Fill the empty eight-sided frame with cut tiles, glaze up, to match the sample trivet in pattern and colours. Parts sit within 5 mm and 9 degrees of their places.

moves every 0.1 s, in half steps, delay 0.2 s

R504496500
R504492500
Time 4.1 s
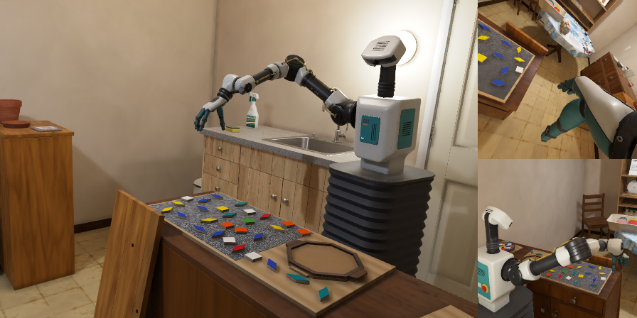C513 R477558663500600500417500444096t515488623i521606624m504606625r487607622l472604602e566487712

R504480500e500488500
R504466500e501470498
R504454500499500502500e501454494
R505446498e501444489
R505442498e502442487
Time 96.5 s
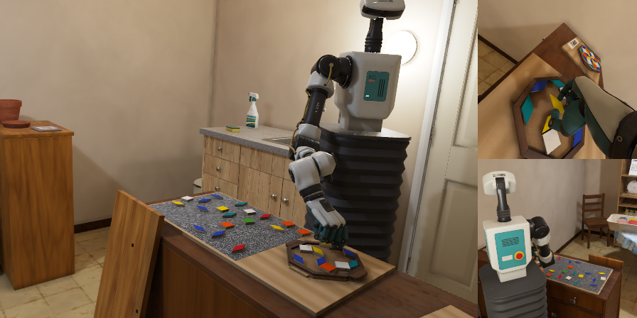C513 R573614496500600500566500425010t518529607i518564608m506545563r490543556l478542551e568563590

R504506500
hold
hold
hold
hold
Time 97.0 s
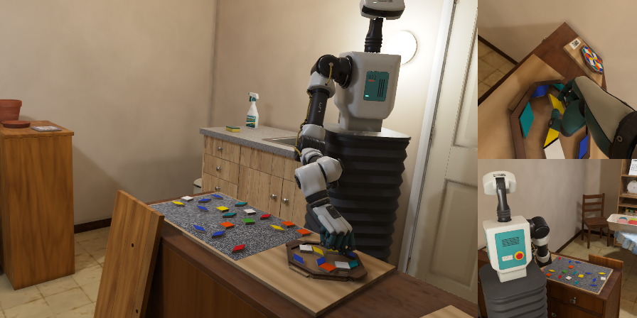C513 R575617494500600500566500425010t518529607i518564608m506545563r490543556l478542551e570562589

hold
hold
hold
R499498502
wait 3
R501498503500496500500
R498502504500494500500
R498506504
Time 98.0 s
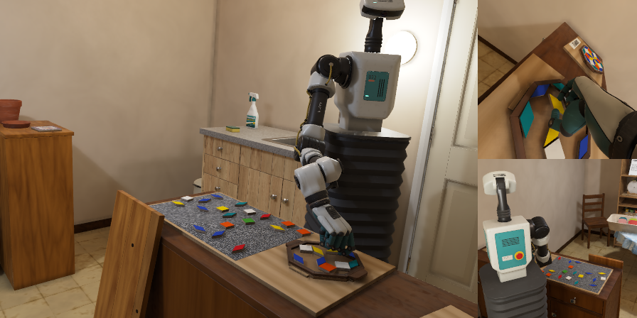C513 R575617494500600500566500425010t518529607i518564608m506545563r490543556l478542551e570562589

R501506503500498500500
Rt499504497
R502498501
hold
hold
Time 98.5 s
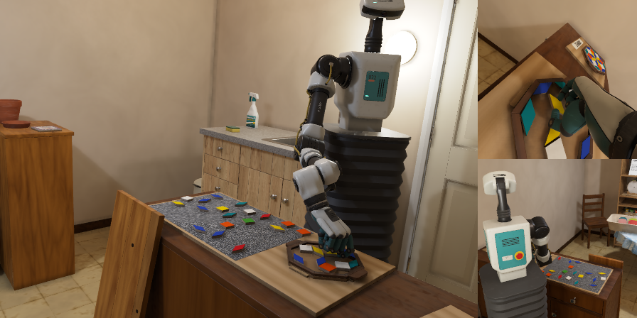C513 R574619495500600500568500427010t518529606i518564608m506545563r490543556l478542551e569562588

R502498501t499503498i501494497
Rt500501499i501498499
Rt500499500i500501500
Rt500496501i500503500
R503488504t499494501i499505500
R502478505t498489500i498513499m500499505r500498504l500498504
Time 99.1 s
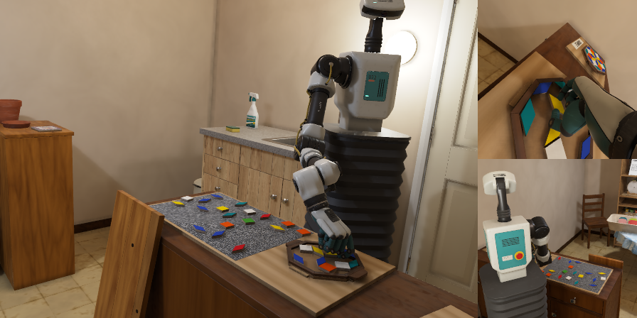C513 R574619494500600500568500427012t518528606i518565609m506545563r490543556l478542551e569562588

R497470510t499492500i499510499m500498507r500499504l500499503
R492470521500502500500i499505499m500498507r500498507l501498506
R482478549500506500500m500500506l500500503
R469490581500508500500t500500499m500501504r500500503l500500503
R454496611500510500500m500501503r500500502l500500502
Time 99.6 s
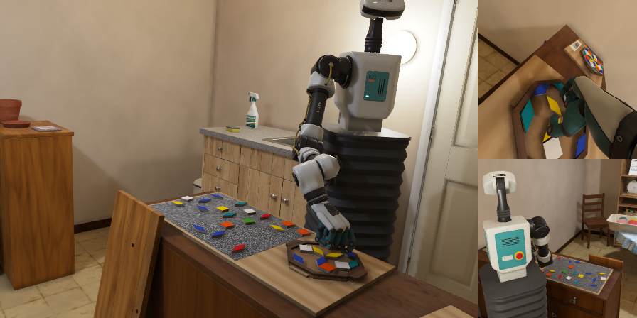C513 R573614497500600500567500426027t516518607i516576608m506543570r490541562l478540556e566564594

R445498629500512500500r500500502
R442498639500514500500
R444498640502514501500r500500501l501500501
R451498625503512499500
R460500607501510498500l500499501
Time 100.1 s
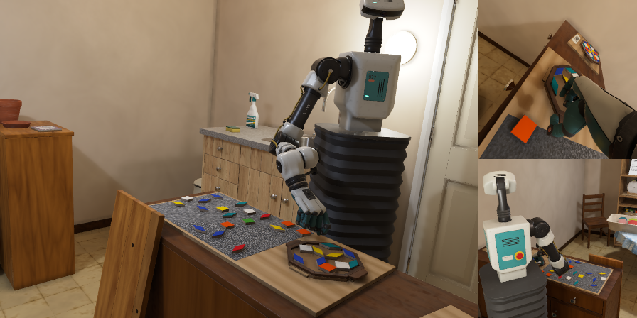C513 R560613528499600499559500419027t516518606i516576608m506544574r490540565l478540558e542561630

R469506581500508500500l500499501
R477516560500506500500
R487524536
R492528521
R498522508
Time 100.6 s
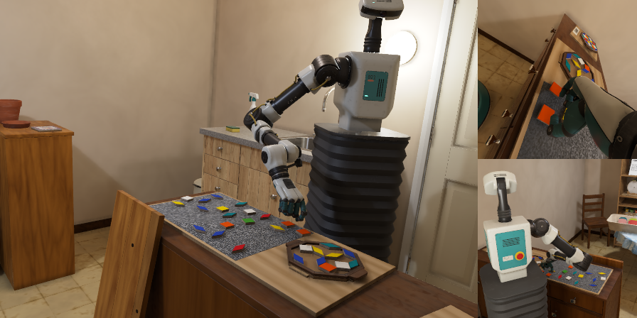C513 R551615551500600499552500415027t516518606i516576608m506544574r490540566l479539560e525544647

R501514503
R501506498502502501500
hold
R503498499500500500500
hold
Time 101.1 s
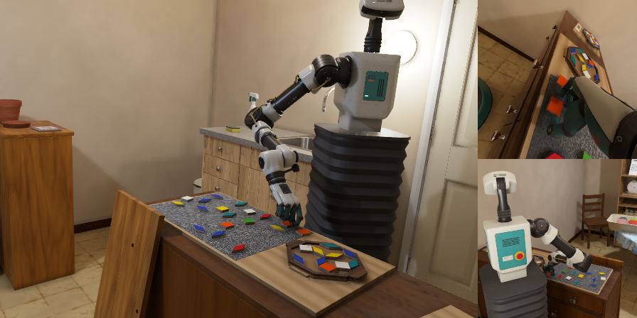C513 R550620553500600500552500414027t516518606i516576608m506544574r490540566l479539560e528546648

hold
hold
hold
R502498496
R503498495
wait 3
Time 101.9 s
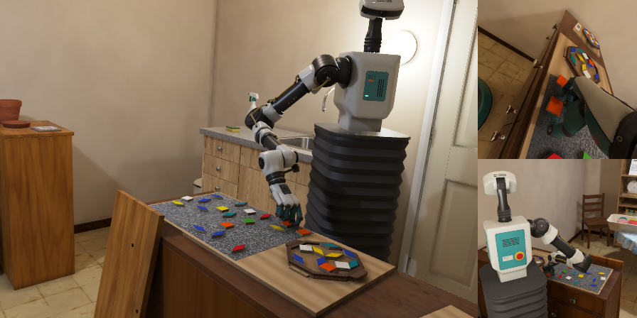C513 R550620553500600500552500415027t516518606i516576608m506544574r490540566l479539560e528546648

R501508498t500504500i500495500
R500514500
R502510501t501504500i501495500
Ri501495500
Rt500502500i500495500
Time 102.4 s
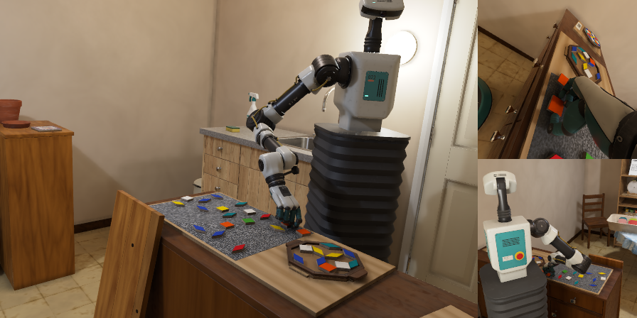C513 R550622553500600500552500415021t516522606i517571608m506544574r490540566l479539560e529548648

Rt500499500i500499500
Ri500499499l500500499
Rt500503499i501496498m500500497r500500497l500500498
Rt500505499i501495498l501500497
R503494499m500500497r500500497
R503482499t500506498i501493498m500500497r500500497l501501497
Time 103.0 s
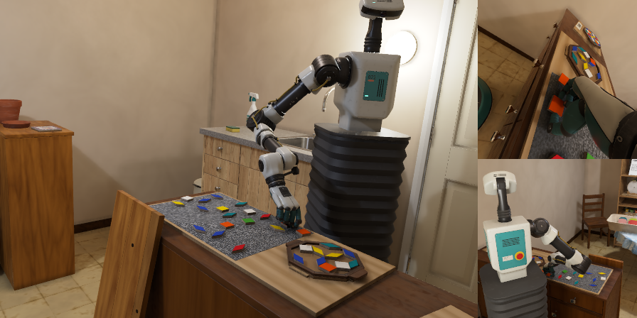C513 R550622553500600500552500415019t517522606i517568607m506544572r490540564l478539558e529548648

R504468497m500500497r500500497
R504456493m500500497r500500497l500500498
R507450481m500500497r500500497l500500498
R519466458500496500500
R529484432500492500500m500500497r500501498l500501498
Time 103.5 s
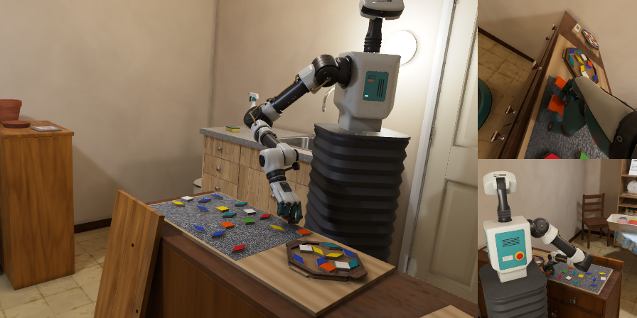C513 R550615552500600500552500415018t517524606i517569608m506544568r490540560l479540554e524542646

R539494403500490500500
R546498385502488501500
R553498376502486501500m500501498r499501499l500501499
R551496380500486500500
R544498399500490500500
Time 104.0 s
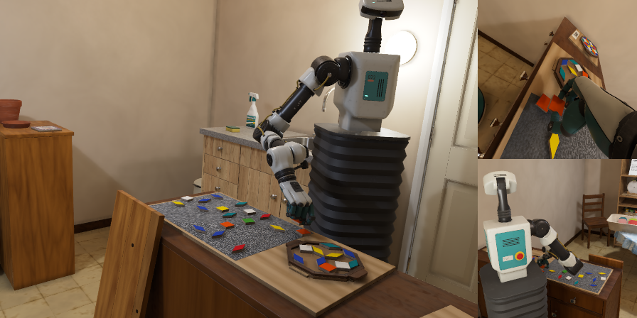C513 R559613530500600500559500419018t517524606i517569608m506544564r490541557l479541552e545563624

R535504421500492500500r500501499
R523510449497494501500
R513514469497496501500
R506512487
R504506496
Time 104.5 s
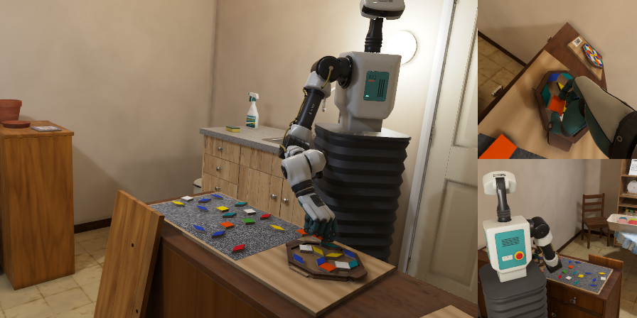C513 R568615508500600501565500424018t517524606i517569608m506545563r490542556l478541551e560565603

R502502501
hold
hold
hold
hold
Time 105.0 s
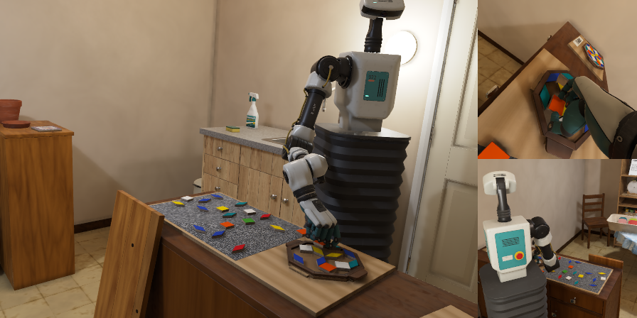C513 R568617507500600500566500425018t517524606i517569608m506545563r490542556l478541551e561565602

hold
hold
R501496503
hold
R503496504
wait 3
R500500500500496500500
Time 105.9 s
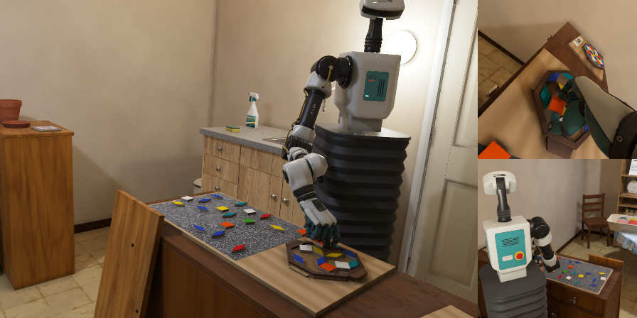C513 R568617507500600500566500425018t517524606i517569608m506545563r490542556l478541551e561566602

R498504499500494500500
R498508499
R499512502
hold
R502500501
hold
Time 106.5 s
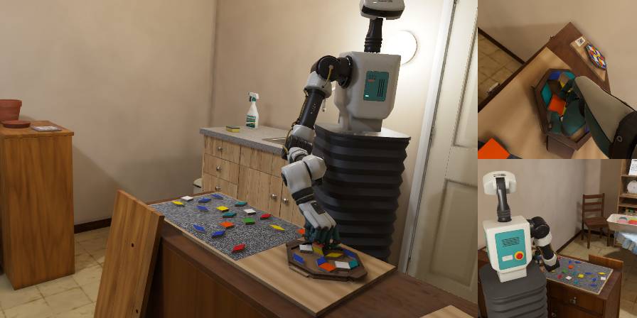C513 R567619507500600500568500426018t517524606i517569608m506545563r490542556l478541551e561565601

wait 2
R502498501t500502499i500496499
R502500501t499500500i500499500
Rt500498500i500502500
R502496501t500495501i500504500
R502486501t499493500i500507499m500499503r500499502l500499502
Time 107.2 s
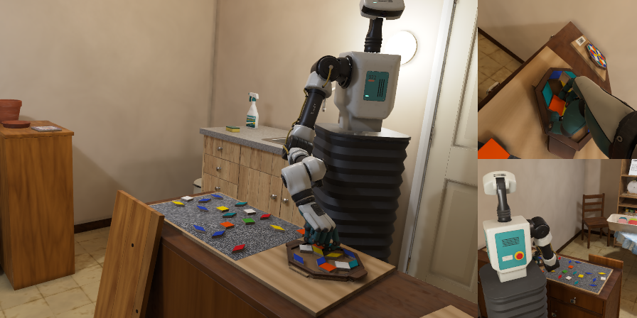C513 R567620507500600500568500426020t517523607i517570608m506545563r490542556l478541551e561565601

R501476503t499496499i499506499m500499506r500497503l500499504
R495468506i499503499m500500506r500499506l500499503
R483466512m500500506r500499504l501499505
R457474523m500500505
R430488537m500500504r500500502l501499504
